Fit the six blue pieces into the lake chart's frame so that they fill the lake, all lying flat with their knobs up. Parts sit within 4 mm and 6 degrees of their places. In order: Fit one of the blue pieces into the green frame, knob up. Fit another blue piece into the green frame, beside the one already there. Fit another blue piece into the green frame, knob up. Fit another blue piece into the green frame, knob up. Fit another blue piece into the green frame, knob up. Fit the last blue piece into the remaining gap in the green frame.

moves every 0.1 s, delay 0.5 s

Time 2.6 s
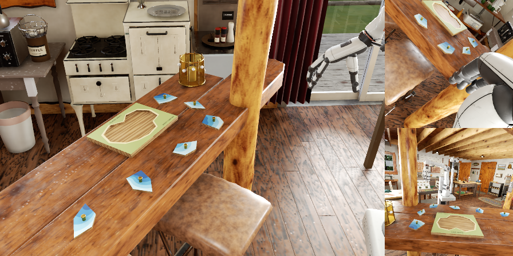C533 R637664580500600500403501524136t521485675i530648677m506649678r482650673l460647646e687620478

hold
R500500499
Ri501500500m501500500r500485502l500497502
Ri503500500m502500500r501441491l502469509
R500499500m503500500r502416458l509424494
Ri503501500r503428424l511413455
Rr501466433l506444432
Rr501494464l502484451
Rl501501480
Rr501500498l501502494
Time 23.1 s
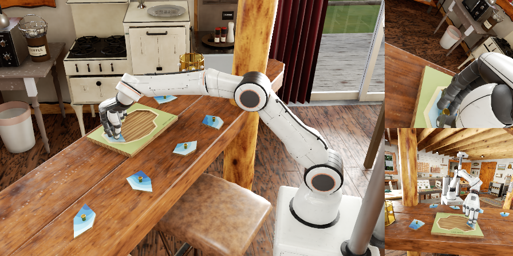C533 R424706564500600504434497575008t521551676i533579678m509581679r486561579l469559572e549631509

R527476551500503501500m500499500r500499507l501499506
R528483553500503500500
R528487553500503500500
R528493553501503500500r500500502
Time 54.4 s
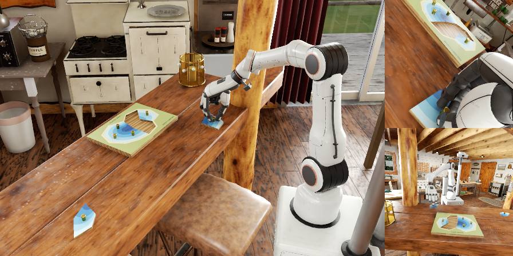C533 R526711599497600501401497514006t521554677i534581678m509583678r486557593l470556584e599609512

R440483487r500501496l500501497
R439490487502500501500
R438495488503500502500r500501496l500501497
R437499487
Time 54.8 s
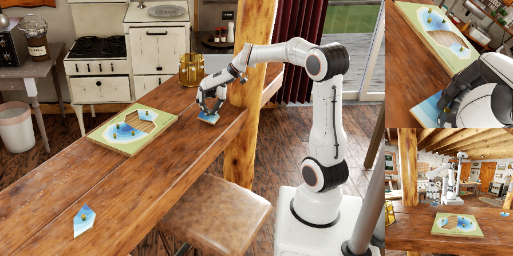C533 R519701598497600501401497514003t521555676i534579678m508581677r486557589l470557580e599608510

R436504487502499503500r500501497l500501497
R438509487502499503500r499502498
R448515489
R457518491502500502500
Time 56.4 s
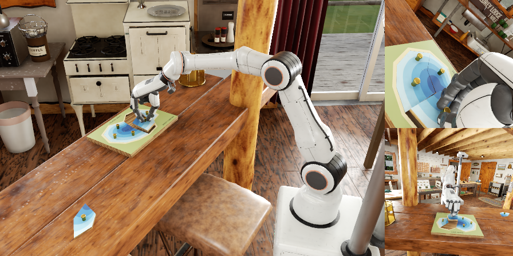C533 R453703587494600507401493511003t521556676i534579678m508581677r486561579l469559572e571620521

R502502497
R503501495
R502501497499500499500
R501502500498500499500
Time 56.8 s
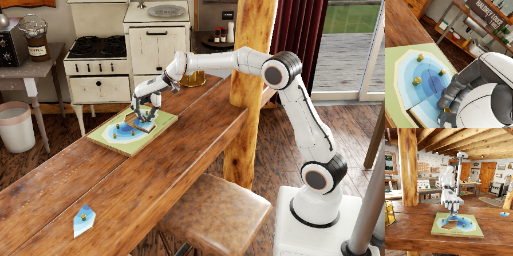C533 R454705587490599504401490508003t521556676i534579678m508581677r486561579l469559572e571621523

R500504501496500498500
R501504502496500498500
R501504502496500498500
R501502502
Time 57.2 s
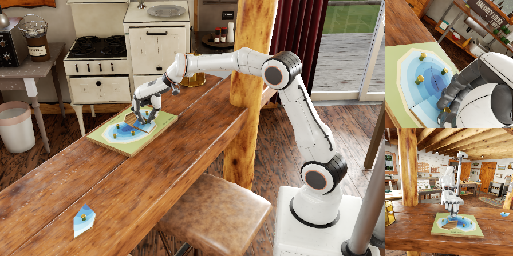C533 R454706586490599504401490508003t521556676i534579678m508581677r486561579l469559572e571620522

R502501501
R502500500500500500500
hold
hold
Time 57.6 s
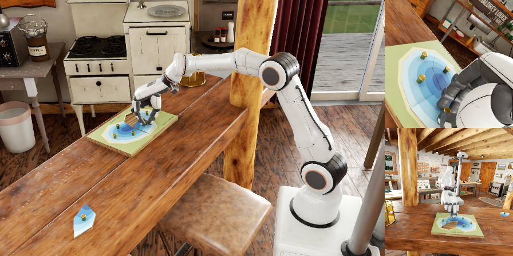C533 R454708587493600499401493508003t521556676i534579678m508581677r486561579l469559572e569622524

R501499500t500505499i499497499m500497499
R501498500t499500500i500499500m500499500
Rt500499500i500501500m500501500
R502496500t500499500i500502500m500502500
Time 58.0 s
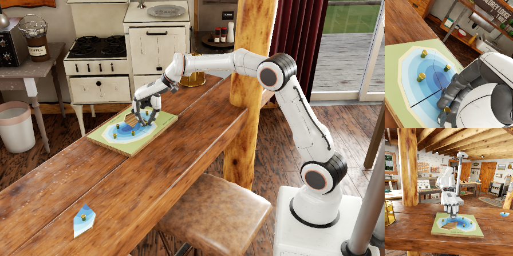C533 R454709587494600497401494508003t521556676i534579678m508581678r486561579l469559572e568623526

R502491499t500498500i500502500m500503500
R500483497t500497500i500503500m500503500
R498471488500498500500t500493500i500506500m500505500r500498505l501498504
R495462478500496500500i499505500m500503500l500498504
R491458463500493500500t500495500m501501500r500497510l501498508
R489462452500491499500r500499506l501498506
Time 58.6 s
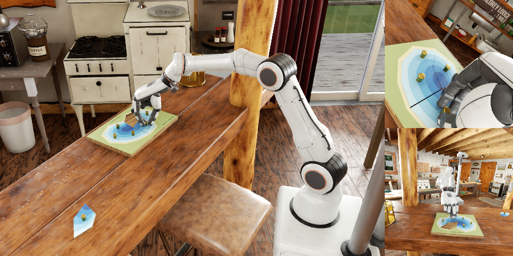C533 R455708587494600497401494508007t521554676i534581678m508583678r486561579l469559572e568623526

R486469445501490499500r500500505l501500505
R485475441501489500500r500500503l500500502
R485482439500489500500r500500503l500500503
R485486438499489500500
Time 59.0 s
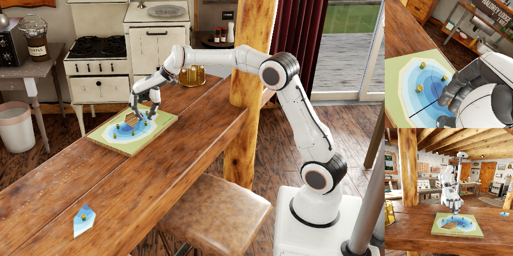C533 R453697583494600497400494506017t521549676i534587678m508588678r486559583l469557575e570621523

R485489439500489500500r500499502
R485491438500488500500r500499502l501500501
R485495436500488500500
R484498437500489500500
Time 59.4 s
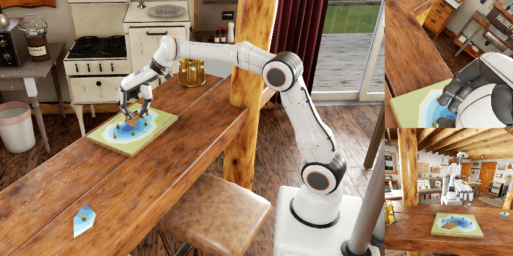C533 R447684561495600498401495491019t521547676i533587678m509587678r486558590l469556582e570618515

R484500437499489500500
R485503438499489500500
R485507439500489500500
R485509438500488501500
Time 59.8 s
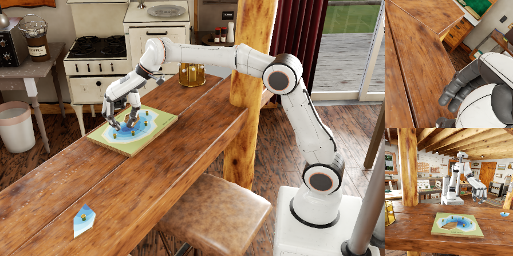C533 R440679534496600498403495474020t521547676i533587678m509587678r486557593l469556584e568617508

R485513439499488501500
R485516440499489501500
R486522444500490501500
R487528447500490501500
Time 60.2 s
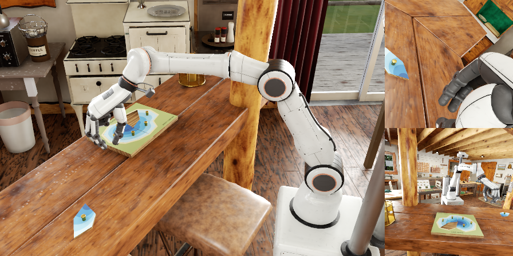C533 R432679507497600498409497459020t521547676i533587678m509587678r486557594l470556584e563619502

R490534458499492501500
R493536471499495501500
R497528486499498501500
R500518496
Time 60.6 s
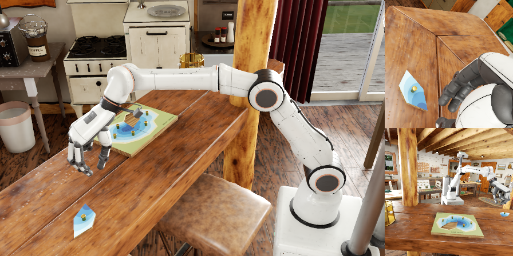C533 R424686476498600499419497442020t521547676i533587678m509587678r486557594l470556584e552626494

R501509502499500501500
hold
hold
hold
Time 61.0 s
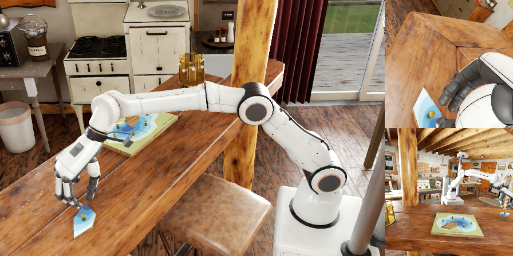C533 R420700459498600499426498433020t521547676i533587678m509587678r486557594l470556584e545632489

hold
hold
hold
R502498502
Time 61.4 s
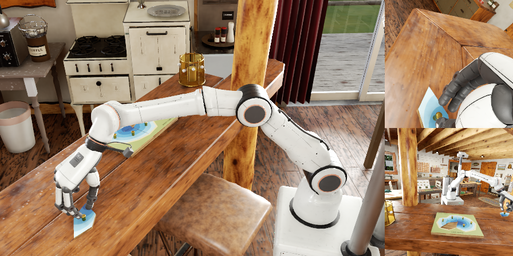C533 R419704459497600499426497433020t521547676i533587678m509587678r486557594l470556584e545632489

hold
R501499502
hold
R501499501
R502502501
R502510500
R501515500499500500500
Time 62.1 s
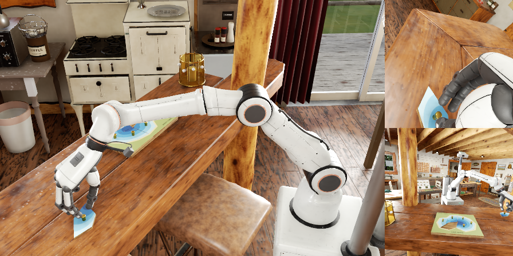C533 R419704459497600498426497433020t521547676i533587678m509587678r486557594l470556584e546632489

R500514500
R501509501t500504500i500495500m500495500
R502506501
R501503501i500495500m500495500
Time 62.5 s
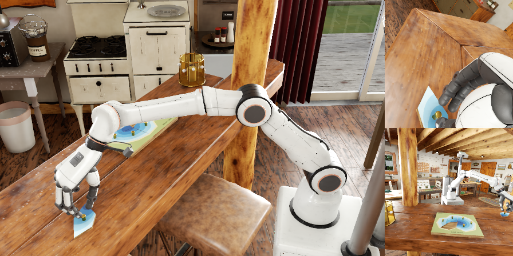C533 R419705460497600498426497433020t521547676i533587678m509587678r486557594l470556584e545632489

Rt500504500i500495500m500495500
Ri500499500m500495500
Rm500494500
Rt500504500m500500499
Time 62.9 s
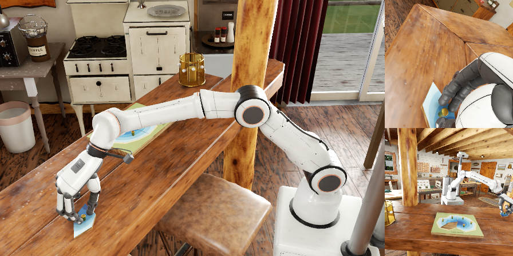C533 R419711459497600498426496433018t521547676i533587678m509586678r486557594l470556584e545633489

Rt500499500i500499500m500498499
Rt500504499i500496499m499496498r500500499l500500499
R502502500500500500500t501508497i499493498m499493497r500500496l500500496
Rt501512496i499493497m499493497l501500496
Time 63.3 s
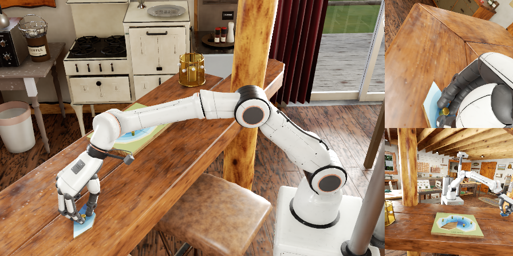C533 R419711459497600498426496433009t521551676i534582679m509580678r486557594l470556584e544633489

R502500501500503500500r500500496l501501496
R501496501500509500500r500500496l501501496
R501494501500516501500i498493498r500500496
R502494500500521501500t501508497m500498499r500501496l500501497
R503496500500525500500t501509497m500497499r500501496l500501497
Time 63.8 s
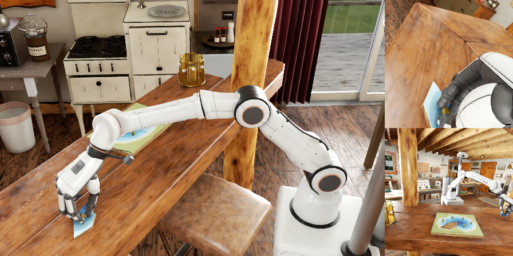C533 R419711459497600498426497433004t521553676i534581678m509577677r486557591l470556582e544633489

R502497499500526500500r499501496l500501497
R501497500501524501500r499501496l500501497
R501497500501523501500t501510497l500501497
R501497499501523501500r500502498
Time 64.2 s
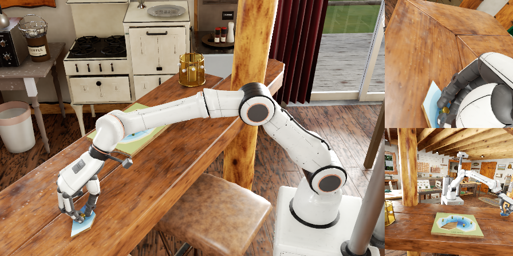C533 R419710459497600498415497447003t521554676i534581678m508575677r486557587l470557578e547630488

R501497499501524501500
R501498499502524500500
R502499499502527500500m500498499r499502499
R501499500501532500500
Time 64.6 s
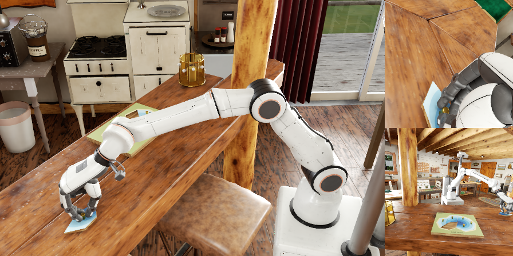C533 R419710459497600499401497485003t521554675i534581678m508575677r486558581l469559573e554625484

R500498500501534500500
R500500500502536500500
R501502499502530500500
R502503499501521500500
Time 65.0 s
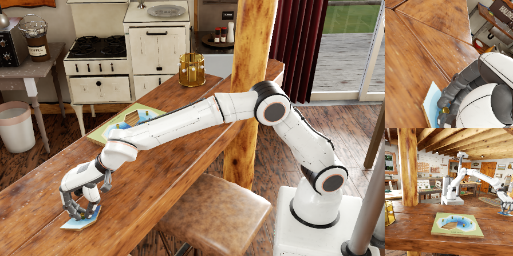C533 R419710459496600500402496518003t521554675i534581678m508575677r486560580l469559572e555625480

R502502501501512499500
R501501501501505499500t500509497l500501500
Rt500504499i499496499m500499500l500501500
R502498501t501500500i500501500m500501500l500499500
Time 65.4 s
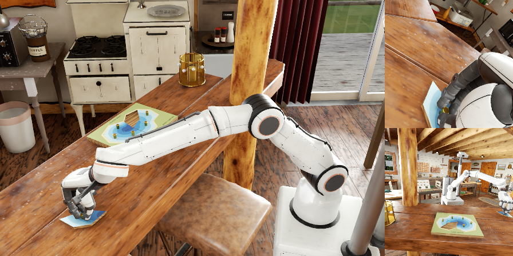C533 R419710458496600502422496563003t521554675i534581678m508576677r485561580l469559572e549631473

R502497501t500499500l500499500
Rt500498500i500502500m500502500
R501496501500496500500t500498500i500502500m500503500l501500500
R502496501500490500500t500497500i500503500m500504500
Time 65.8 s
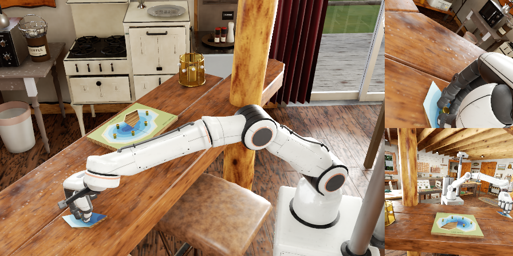C533 R419711458497600503433496574003t521554675i534581678m508576677r485561580l469560572e545637469

R502496502500481500500t500494500i500504500m500509500r500500504l501500502
R502497502500472501500t500496501r501497508l501497508
R501497502499466501500t500497501r500498505l501498506
R502497502499464500500r500497508l502497505
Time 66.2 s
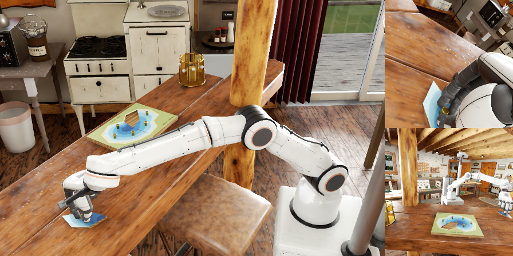C533 R419710458497600504431496573008t521552676i534583678m508578677r485561580l468559572e545637469

R502497502499467500500t500499500r500498507l501498504
R501497502498472501500
R501497503498474501500r500500503
R501497503499476501500l501501502
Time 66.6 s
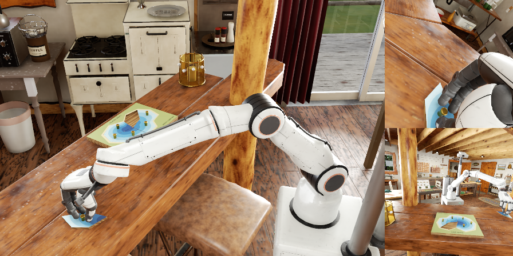C533 R419710458497600503409496542019t521547677i534587678m508586677r486559586l469556578e552628475

R501497503499477501500r500500501
R501498502498476500500
R500499502498478500500l500500501
R500499502498482500500l500500501
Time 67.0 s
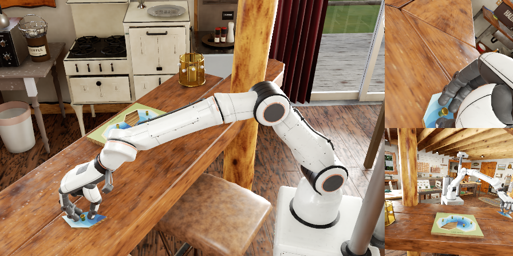C533 R419710458497600502400497503020t521546677i534587678m508587677r486557593l470554582e554625480

R501499501498488500500
R501498501499494500500
hold
hold
